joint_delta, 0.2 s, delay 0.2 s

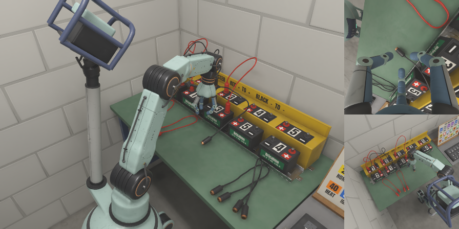R joints -16 14 82 1 82 19, 442 136 179, -18 2 -98, 98 -5 -18, 43, tips 0 -29 146, 26 15 146, -25 15 146. Torso joints 126. Base. Camera -265 -626 949, 45 65 -61, 80 -60 -5

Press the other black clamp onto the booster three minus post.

R550584478532532475500t500500500i500500500m500500500 B500500500
